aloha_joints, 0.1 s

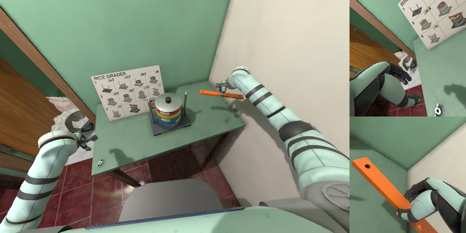R joints 44 48 -28 81 61 -86 65, 603 -338 203, 0 0 -100, 97 -24 0, 22, tips 14 21 105, 18 55 105, 4 56 105. L joints -3 38 0 133 53 -123 97, 353 370 167, 0 0 -100, -79 -61 0, 36, tips 13 -15 105, 17 -63 105, 4 -64 105. Torso joints 329. Base. Head -5 49. Camera 93 -6 672, 61 -6 -79, -9 -100 1
[-0.051, 0.657, -0.001, 2.329, 0.919, -2.141, 1.686, 0.45, 0.013, -0.015, 0.105, 0.017, -0.063, 0.105, 0.004, -0.064, 0.105, 0.772, 0.830, -0.486, 1.416, 1.061, -1.492, 1.132, 0.28, 0.014, 0.021, 0.105, 0.018, 0.055, 0.105, 0.004, 0.056, 0.105, 0.329, 0.000, 0.000, 0.000, -0.095, 0.864]

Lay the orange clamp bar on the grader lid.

[-0.052, 0.658, 0.000, 2.329, 0.919, -2.139, 1.685, 0.44, 0.013, -0.015, 0.104, 0.017, -0.063, 0.105, 0.004, -0.064, 0.105, 0.780, 0.828, -0.487, 1.417, 1.067, -1.501, 1.133, 0.09, 0.015, 0.043, 0.098, 0.017, 0.041, 0.101, 0.004, 0.049, 0.103, 0.329, 0.000, 0.000, 0.000, -0.094, 0.864]
